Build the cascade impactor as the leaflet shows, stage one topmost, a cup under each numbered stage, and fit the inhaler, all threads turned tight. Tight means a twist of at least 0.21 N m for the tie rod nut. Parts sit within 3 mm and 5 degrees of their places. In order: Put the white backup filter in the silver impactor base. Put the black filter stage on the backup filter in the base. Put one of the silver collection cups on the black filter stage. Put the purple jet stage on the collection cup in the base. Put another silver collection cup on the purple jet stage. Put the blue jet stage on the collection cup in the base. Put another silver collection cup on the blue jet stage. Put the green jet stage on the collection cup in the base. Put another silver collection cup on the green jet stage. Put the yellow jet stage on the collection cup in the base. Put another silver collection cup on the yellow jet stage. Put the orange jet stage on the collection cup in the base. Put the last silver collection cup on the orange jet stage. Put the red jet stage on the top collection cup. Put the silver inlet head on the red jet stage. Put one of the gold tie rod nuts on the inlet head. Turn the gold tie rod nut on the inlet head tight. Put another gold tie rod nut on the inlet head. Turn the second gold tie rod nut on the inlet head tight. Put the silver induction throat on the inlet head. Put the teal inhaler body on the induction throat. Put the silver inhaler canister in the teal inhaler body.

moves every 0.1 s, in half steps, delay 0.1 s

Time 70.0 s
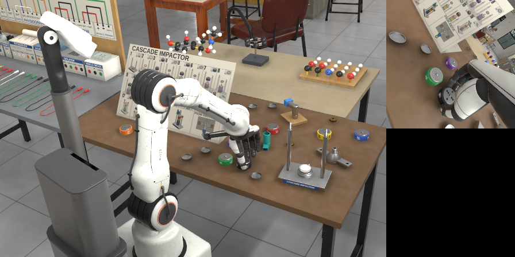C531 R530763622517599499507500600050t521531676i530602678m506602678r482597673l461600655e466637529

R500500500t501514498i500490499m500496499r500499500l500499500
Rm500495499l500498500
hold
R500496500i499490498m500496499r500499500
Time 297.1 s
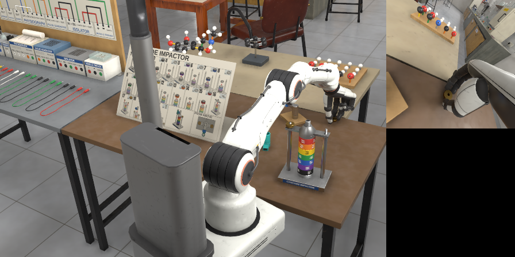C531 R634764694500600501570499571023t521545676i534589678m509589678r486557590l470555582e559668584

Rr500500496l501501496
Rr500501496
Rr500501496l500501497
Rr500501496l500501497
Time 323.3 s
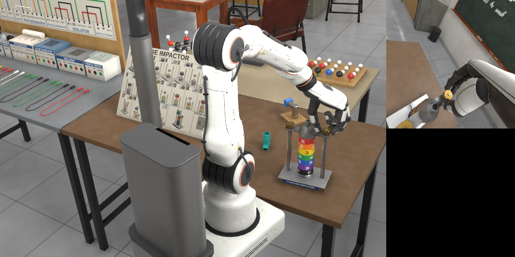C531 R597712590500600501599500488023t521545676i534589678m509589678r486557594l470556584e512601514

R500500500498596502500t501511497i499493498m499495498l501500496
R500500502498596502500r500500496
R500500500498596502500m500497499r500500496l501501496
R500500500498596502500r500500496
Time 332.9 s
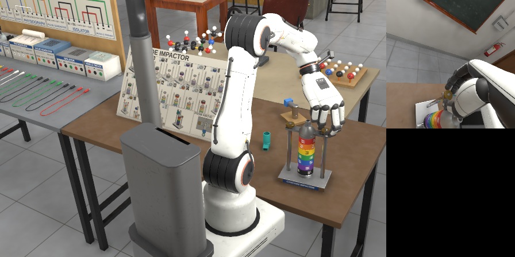C531 R597712590500600500556500417025t520543676i533591678m509589677r486558584l469558575e523604533

R498496496502404498500
R496498496502404500500t501499501i500498500m500499501r500500510l501497509
R496498496502404500500t501499501i501500500m500501501
R498496496504410498500t501504500i500498500m500499500r499500506l501499506
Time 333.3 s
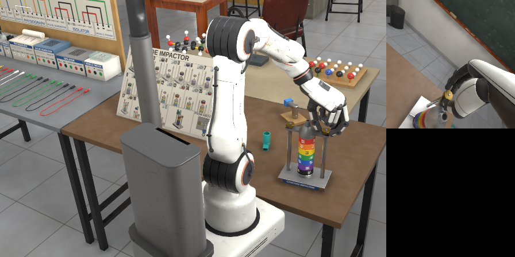C531 R597712590499600499597501476025t521543676i533590678m509589678r486557589l470556580e512601514

R498496496504440496500t501510498i499496499m500496498r499501497l500501497
Rt501511497i499494498m500495498r500500496l501501496
R500498500502528498500r500500496l501501496
R500498500500572500500t500504499i500495499m500498500r500501496l501501497
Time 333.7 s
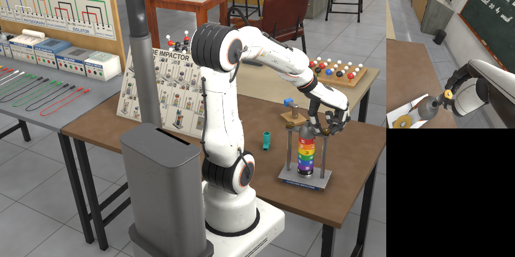C531 R597712589500600500600500509020t522547676i534590678m509588677r486557589l470556580e508601509

R502498502500592500500r500501496l500501497
R502498502500594500500t501506499i499495499m500498499r500501496l500501497
R500498500498594500500t502508498m500497499r500501496l500501497
R502500500498596502500t503509498r500501496l500501497
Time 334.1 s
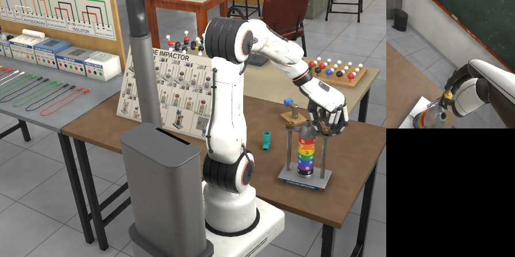C531 R597712590501600501578500437021t520545676i534588678m509587677r486558584l470558576e519603526

R502500502498594502500t503510497i499496499r500501496l500501497
R502500500498596502500r499501497
R504500500500596504500i499495499m500497499r499502498
R504500498500590504500t502508498i499496499m500498499
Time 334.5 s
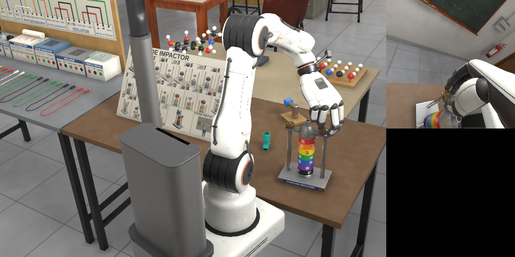C531 R597712590502600500526500403020t520546676i534589678m509586677r486559580l469559573e531609543

R502500498500566502500t501503500i500498500m500499500r501500500
R502500498500528502500t500499500i500501500m500501500r501499501
R500500496500476502500i500502500m500501500
R500500496502428500500t501498500i500502500m500502500
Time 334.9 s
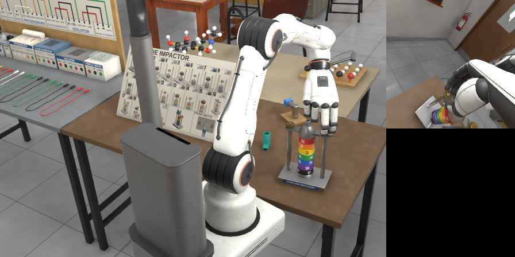C531 R598712590501600499490500401022t520544676i534589678m509587677r487559580l469559573e536611546

R496498498502408500500t501498500i500503500m500502500
R496496498500404500500i500501500m500502500
R498496498500404500500
R498496496502406498500
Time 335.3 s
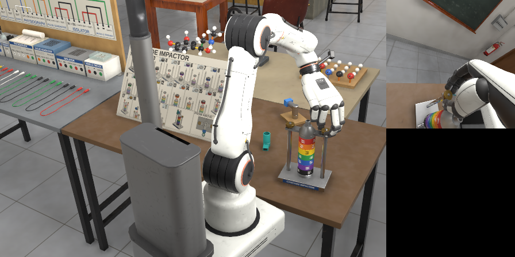C531 R597712590499600500555500417027t520542676i534592678m509590677r487559581l469559573e523604533

R498496496502406498500t500499500i500501500m500502500r500497504l501498505
R496496496502406498500t501501500i500498500m500499500r499498513l501496512
R498498496502406498500i500499500m500500501l501497511
R498498496502408498500t501505500i500498500m500498500r499501507l500499505
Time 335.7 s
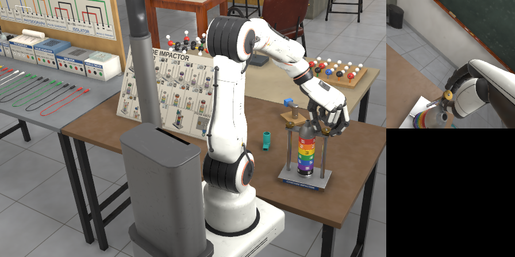C531 R597712590499600499596501474027t521542676i534591678m509590677r486556589l470556581e512601514

R498496498502436498500t500503500i500497500m500497500r500500503l500500502
R500496498504476498500t500501500i500499500m500499500r500500501l501500500
R500498498504524500500t500504499i499496499m500498499r500500498l501501498
R500498498502568500500t501508497i499495498m500497498r500500496l501501496
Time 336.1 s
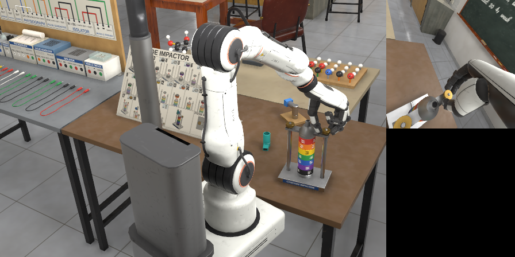C531 R597712589500600500600500509023t521545676i534590678m509589678r486557594l470555584e508601509

R500500502500590500500r500500496
R500500502498594500500t502508498i499494499m500496499r500500496l501501496
R502500502498596500500r500500496
R502500502498596500500r500501496l500501497
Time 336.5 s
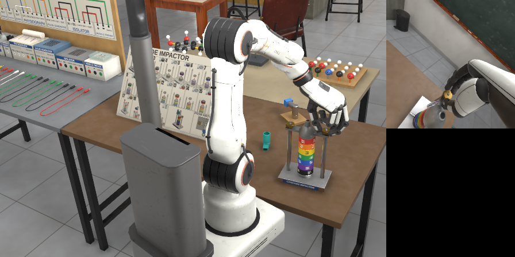C531 R597712590501600502579500439021t520545676i533588678m509586677r486557588l470557579e519602525

R502500502498596502500t503510498r500501496l500500497
R502500500498596504500r500501496l500501497
R502500500498596504500
R502500500500592502500t502508498r500501497l500501498
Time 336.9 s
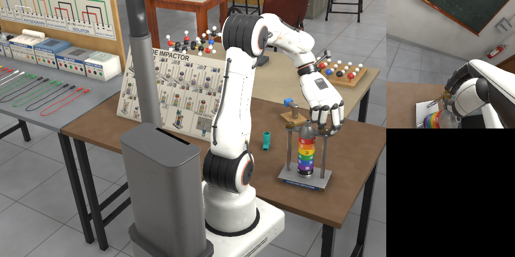C531 R597712590501600500527500404020t520546676i533588678m509586677r486558584l470558576e531609542

R502500498500568502500t501503499i500498499m500499499r499500500l500499500
R502500498500534502500t500499500i500501500m500501500r500500502l500499501
R502500498500514502500t500499500
Rt501498500i500502500m500502500
